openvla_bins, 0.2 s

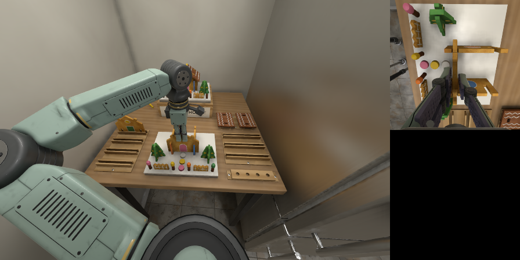R -53 24 533, 0 73 69, 4 -69 73, 13. Base. Head 0 43. Camera 504, 0 -73 -68

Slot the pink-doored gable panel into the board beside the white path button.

128 128 128 128 128 128 44 128 128 128 128 128
